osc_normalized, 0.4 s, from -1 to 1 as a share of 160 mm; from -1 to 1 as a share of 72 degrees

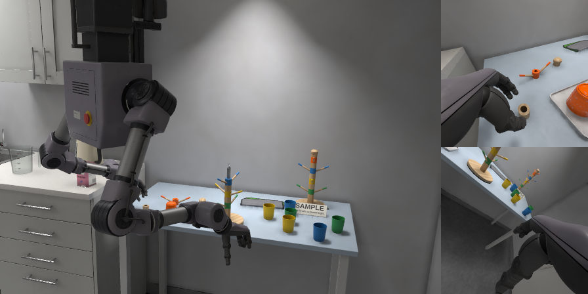R 302 -327 914, 17 -17 -97, 97 22 13, 96, tips 15 -12 123, 26 105 124, 5 106 125, -11 40 66, -27 37 59. L 387 449 877, 25 -38 -89, -83 -55 0, 48, tips 15 -15 124, 23 -78 125, 5 -78 125, -11 -40 66, -27 -37 60. Base. Camera -587 -1201 1568, 66 72 -22, 74 -67 3

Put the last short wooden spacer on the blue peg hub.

[0.000, 0.000, 0.000, 0.000, 0.000, 0.000, -1.00, 0.000, 0.000, 0.000, 0.000, 0.000, 0.000, 0.000, 0.000, 0.000, 0.000, 0.000, 0.000, 0.000, 0.000, 0.000, 0.070, -0.046, -0.228, 0.000, 0.000, 0.000, 0.00, 0.000, 0.000, 0.000, 0.000, 0.000, 0.000, 0.000, 0.000, 0.000, 0.000, 0.000, 0.000, 0.000, 0.000, 0.000, 0.000, 0.000, 0.000]
